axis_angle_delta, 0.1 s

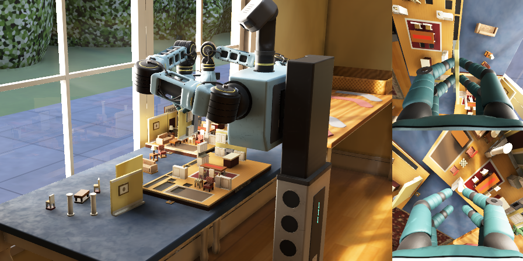R 482 -359 201, 0 0 -100, 73 -69 0, 16, tips 19 -17 131, 19 16 131, -19 16 131, -19 -17 131. L 400 -57 233, 0 1 -100, 100 10 0, 1, tips 19 7 130, 19 -10 131, -19 -9 131, -19 8 130. Base. Camera -652 1514 671, 52 -81 -27, -84 -54 1

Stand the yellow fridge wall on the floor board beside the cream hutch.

right position: 0.0 0.0 0.0; gripper: 1.7; thumb: 0.0 0.0 0.0; index: 0.0 0.0 0.0; middle: 0.0 0.1 0.0; ring: 0.0 0.0 0.0
left position: -0.8 -5.4 -4.3; rotation: -0.11 -0.02 -0.99 5.5; gripper: 0.0; thumb: 0.0 -1.5 -0.8; index: 0.0 2.5 -1.4; middle: 0.0 2.4 -1.4; ring: 0.0 -2.3 -1.4
base: 0.0 0.0 0.0
